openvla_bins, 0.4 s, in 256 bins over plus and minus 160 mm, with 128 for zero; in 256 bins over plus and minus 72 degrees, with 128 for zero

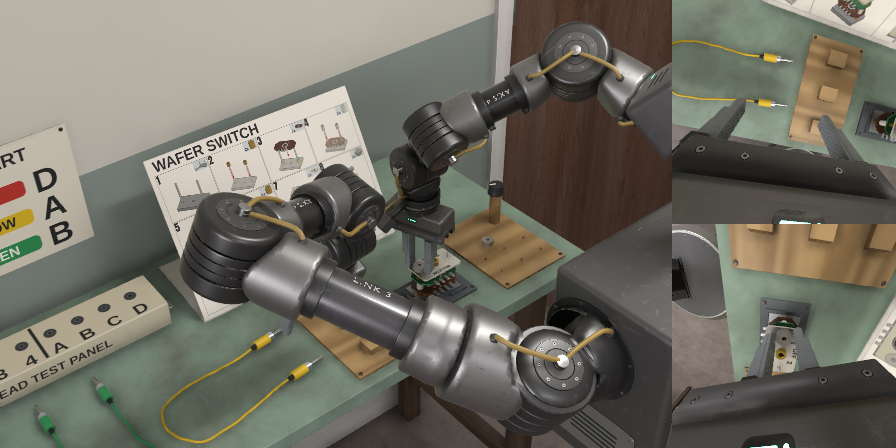R 145 66 1620, 6 80 60, -83 -30 48, 27. L -33 137 1472, -20 55 81, 79 -40 46, 100. Base. Camera 1120, -6 -80 -60

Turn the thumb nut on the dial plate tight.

128 128 128 128 127 127 35 128 128 128 128 128 128 232 128 128 128
